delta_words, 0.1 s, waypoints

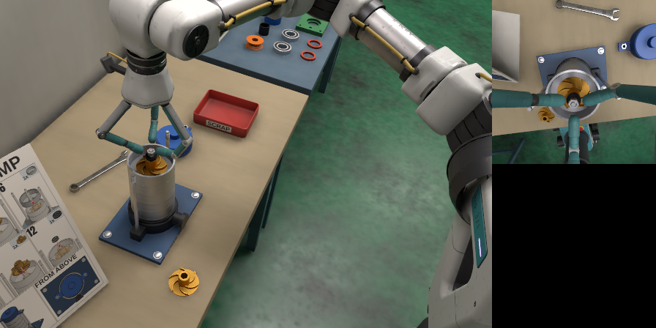R -104 610 597, 0 100 0, 86 0 51, 26, tips 0 -20 168, 17 10 167, -16 10 167. Base. Camera 1573, 9 71 70, 99 -12 0

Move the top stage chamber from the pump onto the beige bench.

R up 30 cw 17 open 32t500482521i516509521m483509521
